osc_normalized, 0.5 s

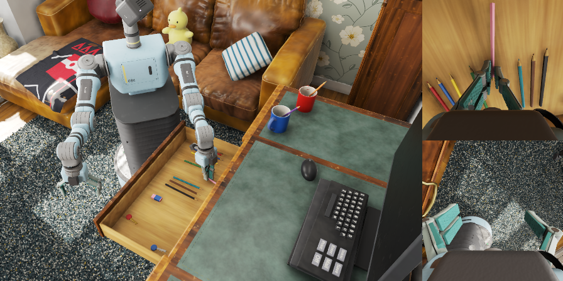R 552 -319 66, 3 -7 -100, -17 -98 7, 120. L 580 184 26, 9 1 -100, 54 -84 4, 6. Camera 1423 -44 1139, -67 19 -72, 28 96 0

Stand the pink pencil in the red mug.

[0.000, 0.001, 0.000, 0.000, 0.000, 0.001, -1.00, -0.016, -0.103, 0.168, 0.100, -0.110, -0.526, 1.00]
